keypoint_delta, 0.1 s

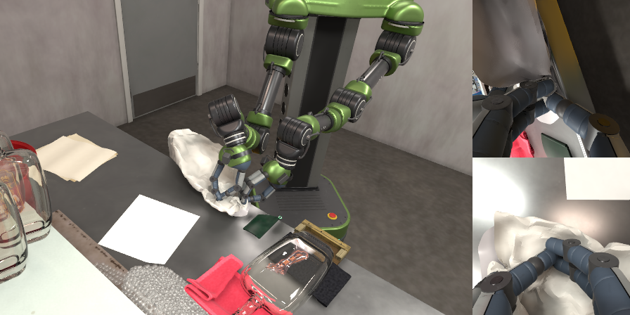R 4 613 742, -27 88 -39, -93 -13 35, 0, tips 0 -2 144, 12 3 147, -12 8 147. L 73 631 751, -73 59 -35, 60 80 9, 0, tips 0 0 144, 12 -5 147, -12 -6 147. Camera 1403, 4 55 84, 100 -7 0

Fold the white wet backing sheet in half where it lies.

R497496498504501498496500501t500511494i500489495m500487495 L498510499499500501499500501t500481487i500521489m500521489
